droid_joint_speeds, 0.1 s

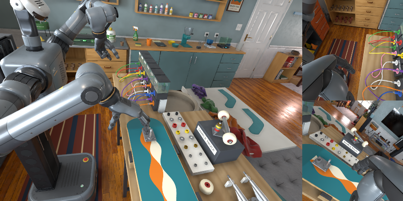R joints -22 85 49 106 -91 82 -172, 445 -420 1174, 0 0 -100, 100 0 0, 96, tips 17 -13 122, 29 106 123, 6 107 125, -18 107 121. L joints 133 54 -89 103 -59 106 30, 398 30 1256, 58 -12 -81, 52 -72 47, 48, tips 17 -2 124, 28 -91 125, 6 -44 75, -13 -40 67. Torso joints 665. Base. Camera 394 -825 1570, 24 79 -56, 97 -21 12

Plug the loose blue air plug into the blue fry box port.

done
